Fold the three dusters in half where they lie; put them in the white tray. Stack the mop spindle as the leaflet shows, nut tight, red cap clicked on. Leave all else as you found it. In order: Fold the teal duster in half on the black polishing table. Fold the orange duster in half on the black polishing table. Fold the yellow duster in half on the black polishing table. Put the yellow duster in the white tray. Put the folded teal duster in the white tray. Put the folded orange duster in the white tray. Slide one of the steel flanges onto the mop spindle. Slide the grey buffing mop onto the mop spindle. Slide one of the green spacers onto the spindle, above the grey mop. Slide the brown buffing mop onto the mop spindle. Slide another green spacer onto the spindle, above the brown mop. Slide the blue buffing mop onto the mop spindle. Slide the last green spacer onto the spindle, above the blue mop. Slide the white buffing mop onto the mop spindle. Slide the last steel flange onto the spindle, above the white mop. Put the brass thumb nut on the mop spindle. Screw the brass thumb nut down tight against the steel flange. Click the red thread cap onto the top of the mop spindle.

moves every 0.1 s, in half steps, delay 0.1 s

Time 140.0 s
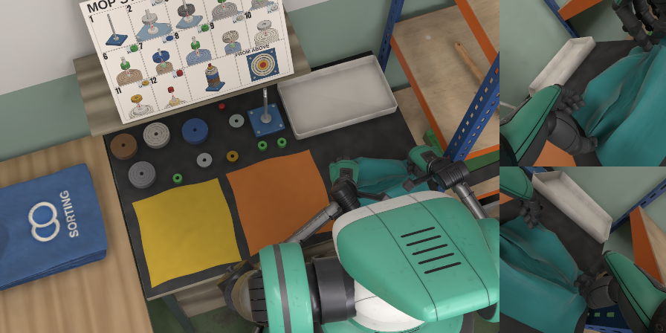C566 R597919426500600500470500595000t511546621i522551626m504558625r487548622l472549609e644874329 L552924422501600510486510401056t515489624i521418625m504418626r488418622l473417609e481877339

L502502501494500500500t500495500i500505500m500505500r500505500l500505500
L500502500496500501500i500505500m500505500r500505500l500505500
L500500500496500501500t500496500i500505500m500505500r500505500l500505500
Lt500495500i500505500m500505500r500506500l500505500
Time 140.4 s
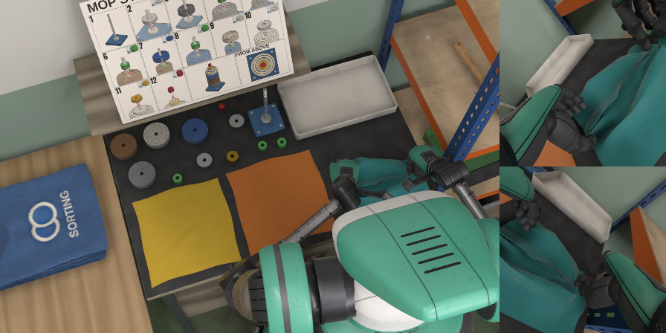C566 R596919426500600499470500595000t511546621i522551626m504558625r487548622l472549609e644874329 L552925422501600505486506401046t515486624i521424625m504425626r488424622l472423609e482876340

L502500501498500499500t500495500i500505500m500505500r500506500l500505500
L502500499496500499500t500496500i500505500m500506500r500506500l500505500
L501500498t500496500i500505500m500506500r500506500l500505500
L501500498498500501500t500495500i500505500m500506500r500506500l500505500
